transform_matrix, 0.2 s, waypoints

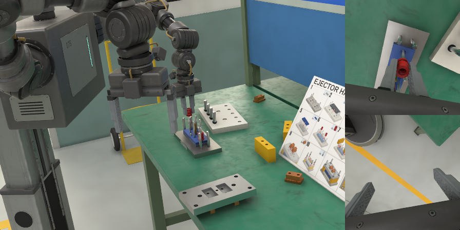R 411 -390 1221, 0 0 -100, 99 -13 0, 110. L 364 423 941, 0 0 -100, 85 52 0, 20. Base. Camera 646 -1220 1568, -19 91 -36, 98 16 -11
right matrix: 0.129 0.992 0.002 0.411 0.992 -0.129 0.003 -0.390 0.004 0.001 -1.000 1.221; gripper: 0.110
left matrix: -0.522 0.853 -0.003 0.364 0.853 0.522 0.000 0.423 0.001 -0.003 -1.000 0.941; gripper: 0.020
base: 0.000 0.000 0.000

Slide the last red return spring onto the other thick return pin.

right matrix: 0.129 0.992 0.002 0.411 0.992 -0.129 0.003 -0.389 0.004 0.001 -1.000 1.221
left matrix: -0.521 0.853 -0.002 0.365 0.853 0.521 0.001 0.424 0.002 -0.002 -1.000 0.927; gripper: 0.011
